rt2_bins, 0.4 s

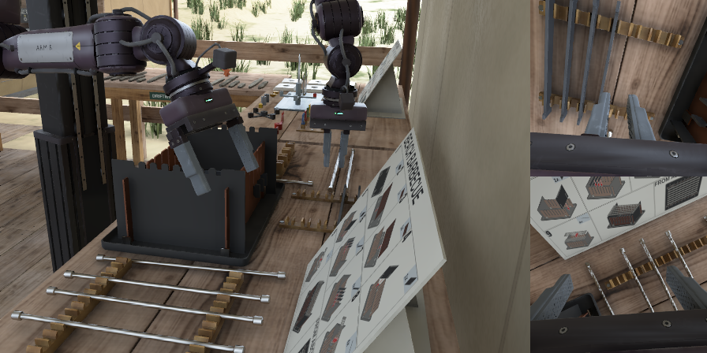R 555 -202 203, 50 3 -87, 6 -100 0, 110. L 538 167 124, -1 -1 -100, -86 -52 1, 20. Base. Camera 1006 -745 457, -54 77 -34, 81 58 2

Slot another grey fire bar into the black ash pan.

0 128 128 128 128 128 128 0 141 136 121 128 128 106 210 128 128 128
